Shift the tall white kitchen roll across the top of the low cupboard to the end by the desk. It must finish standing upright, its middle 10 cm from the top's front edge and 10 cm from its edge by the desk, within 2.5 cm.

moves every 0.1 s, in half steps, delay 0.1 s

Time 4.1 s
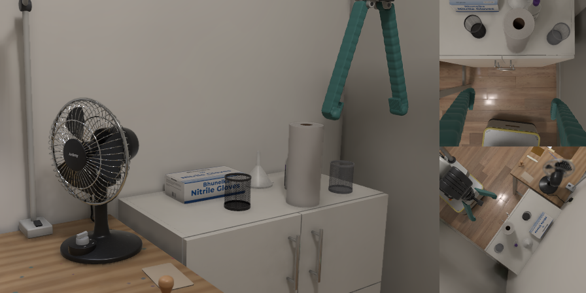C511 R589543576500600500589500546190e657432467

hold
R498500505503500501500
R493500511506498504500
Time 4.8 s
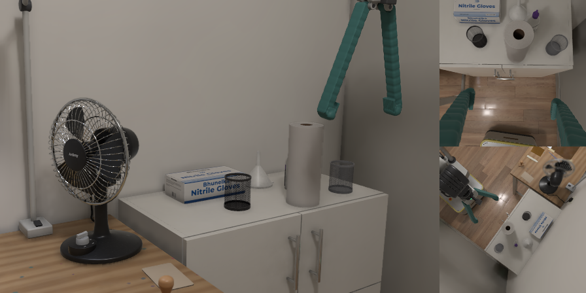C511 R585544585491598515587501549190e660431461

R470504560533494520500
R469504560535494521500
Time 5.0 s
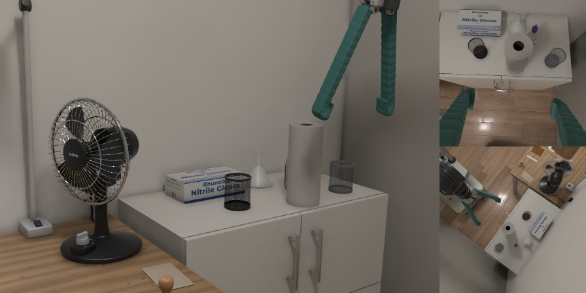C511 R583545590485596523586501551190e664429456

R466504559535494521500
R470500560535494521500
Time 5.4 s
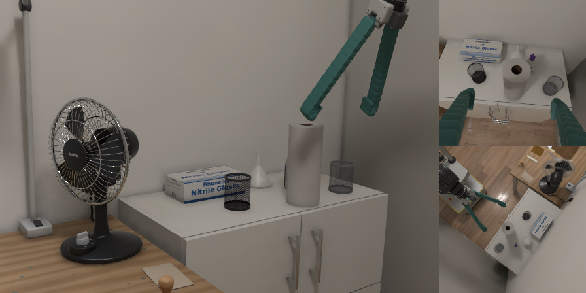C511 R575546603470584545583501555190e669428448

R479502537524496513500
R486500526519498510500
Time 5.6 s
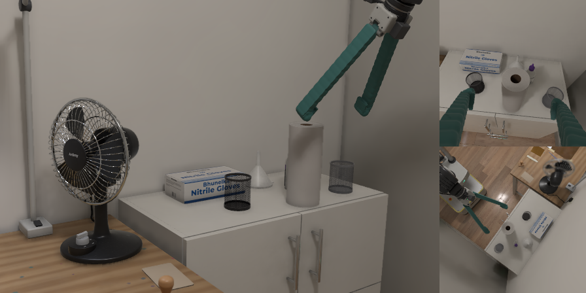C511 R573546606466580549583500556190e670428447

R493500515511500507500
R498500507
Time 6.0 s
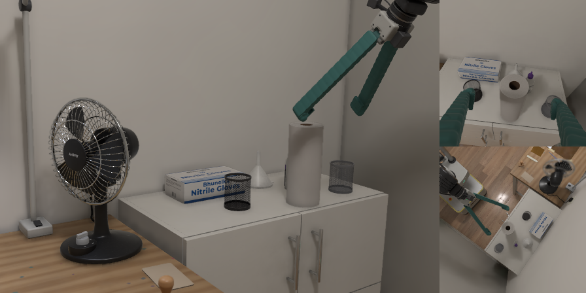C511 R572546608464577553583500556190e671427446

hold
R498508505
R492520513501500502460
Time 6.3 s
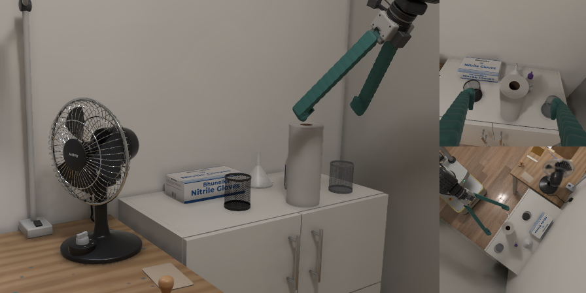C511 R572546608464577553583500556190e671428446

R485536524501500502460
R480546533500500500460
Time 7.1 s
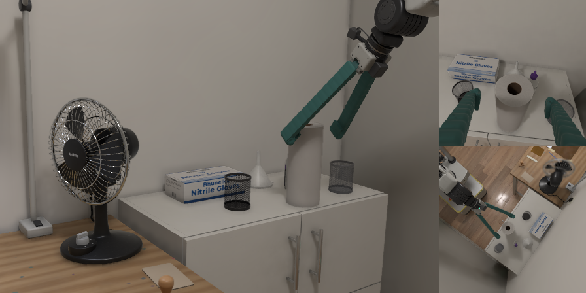C511 R563568623464577553583500556149e659432466

R489522517502500499460
R493514511503500501462
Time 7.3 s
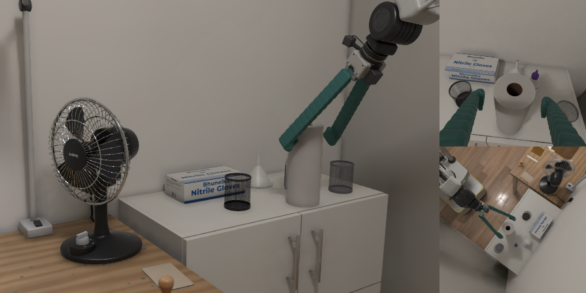C511 R562570625464577553583500556135e657433469

R498508505501500502500
hold
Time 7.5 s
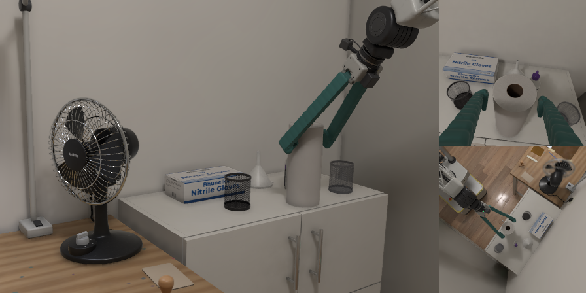C511 R561571626464577553583500556117e657433470

hold
R500498500500500500473
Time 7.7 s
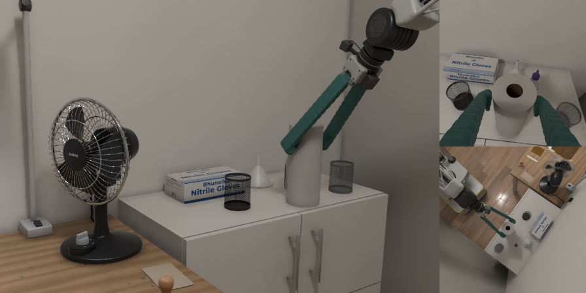C511 R561571626464577553583500556101e657433470

hold
hold
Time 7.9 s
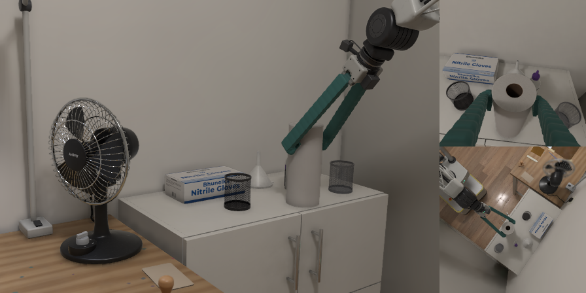C511 R561571626464577553583500556100e657433470

hold
hold
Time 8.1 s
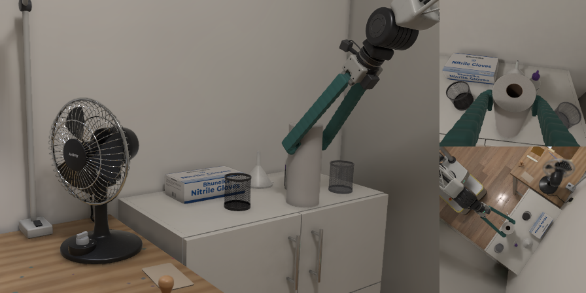C511 R561571626464577553583500556094e657433470

hold
hold
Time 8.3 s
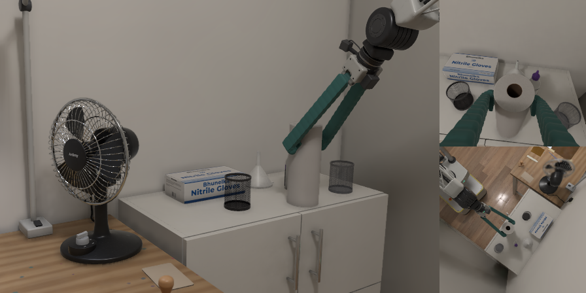C511 R561571626464577553583500556088e657433470

hold
hold
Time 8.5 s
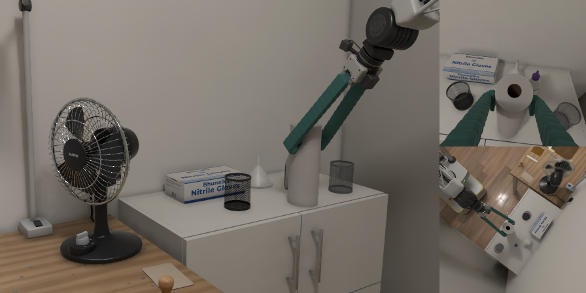C511 R561571626464577553583500556081e657433470

hold
R500500500
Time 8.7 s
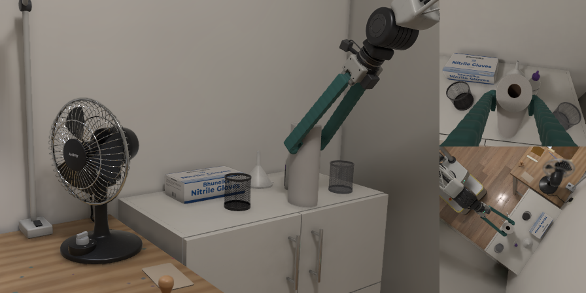C511 R561571626464577553583500556080e657433470

R500490500500500500496
R498476501
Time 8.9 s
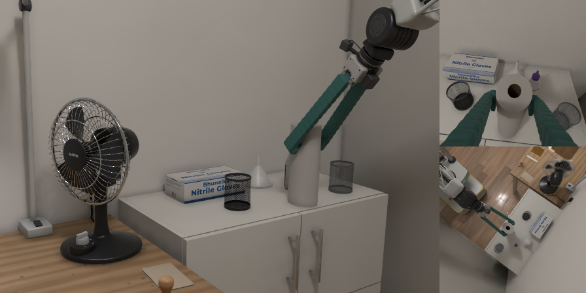C511 R561571626464577553583500556080e657433470

R495458498
R492446495
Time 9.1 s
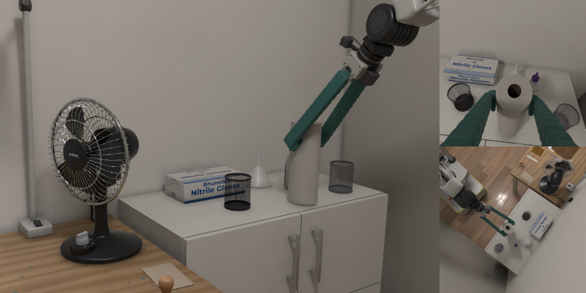C511 R560565625464577553583500556080e657433468

R484432491
R474424486
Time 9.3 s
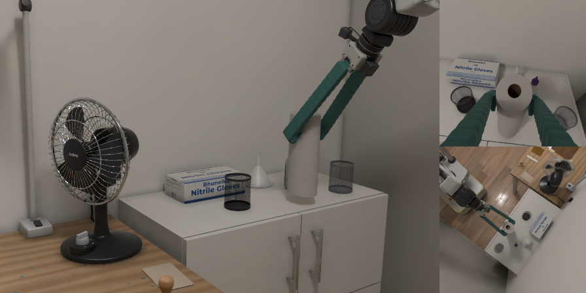C511 R558558624464577553583500556080e658432466

R461418480
R450414473
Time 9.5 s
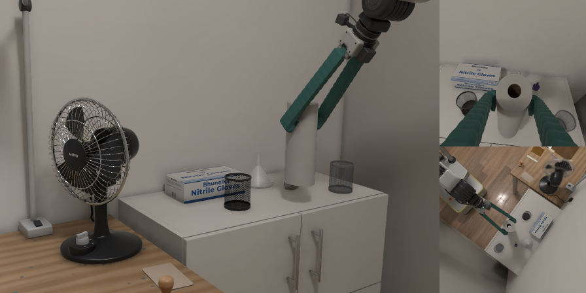C511 R555551623464577553583500556080e658431463

R440418469
R433424467
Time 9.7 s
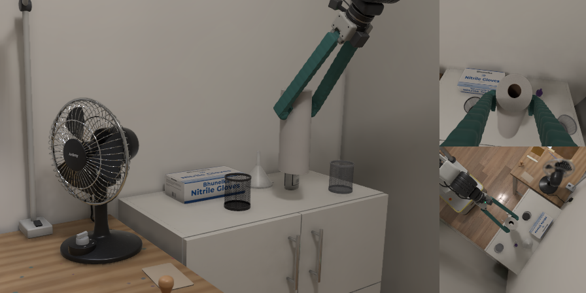C511 R549542619465577553583499556080e658431461

R427432463
R424438460
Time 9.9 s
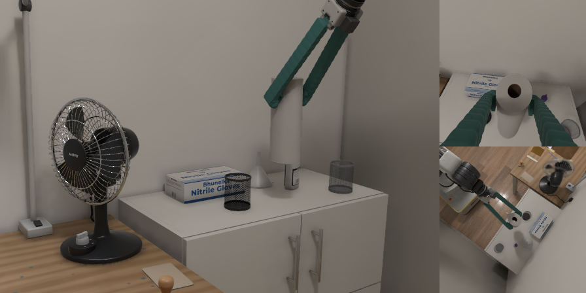C511 R541534616465577553583499556080e656431460

R419446457
R414456457
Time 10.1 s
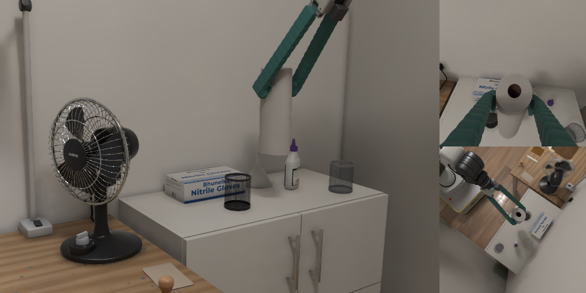C511 R533528611465577553583499556079e654431459

R409468454
R408478452
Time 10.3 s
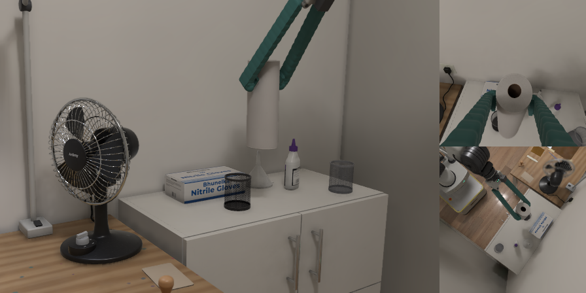C511 R523525606465577553583499556079e650432459

R408492450
R408504450
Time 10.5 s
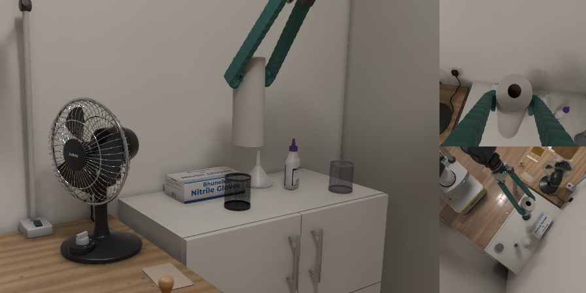C511 R511524600465577554583499556079e646433459

R409524454
R414540457
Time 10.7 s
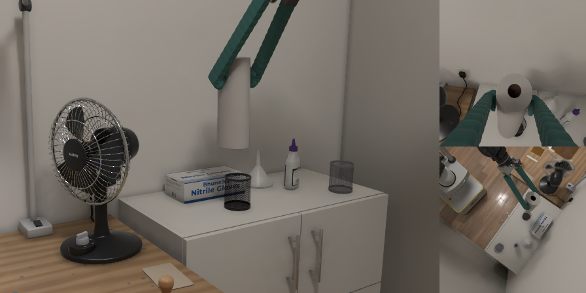C511 R501527595465577554583499556079e641434460

R424558461
R435574466
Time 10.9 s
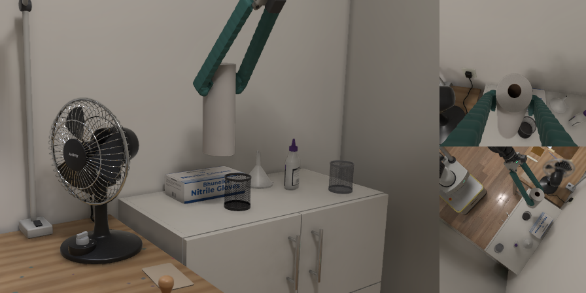C511 R495532592465577554583499556079e636435460

R449584472
R462592478
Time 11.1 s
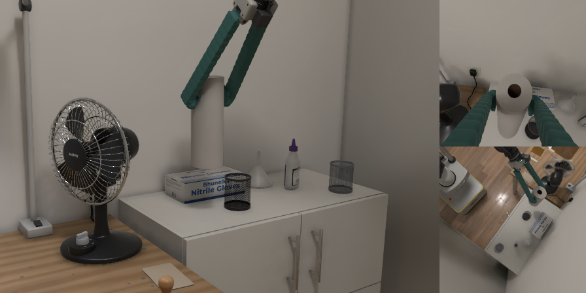C511 R489541589464576554583499556079e631437461

R474588486
R484578491
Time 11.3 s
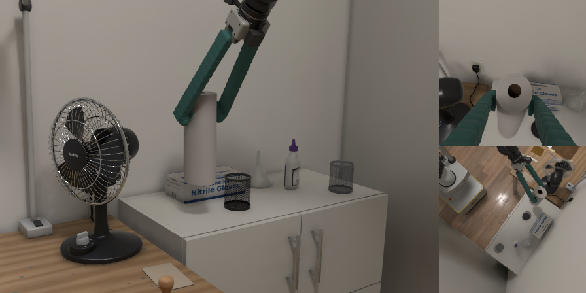C511 R486551587464576554583500556079e628438462

R492564495
R497552497
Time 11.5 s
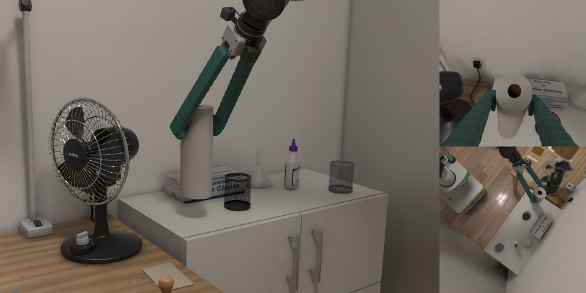C511 R485558586464576554583500556079e626439463

R502534499
R502524499
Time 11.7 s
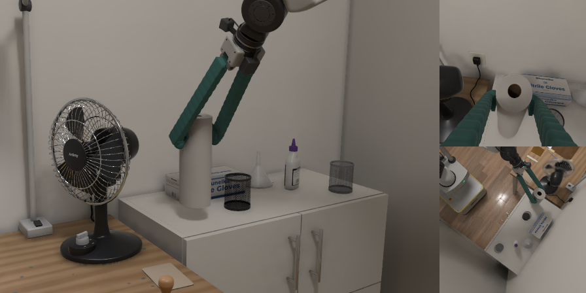C511 R485562586464576553583500556079e625439464

R502512499
hold
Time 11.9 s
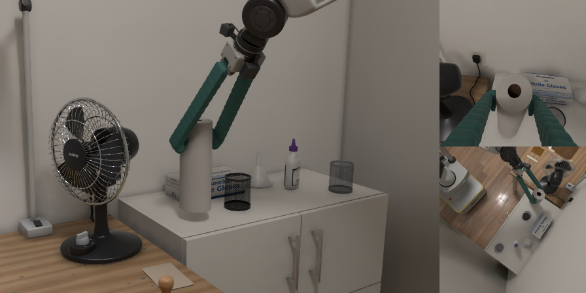C511 R485564586464576553583500556079e625440464

hold
hold
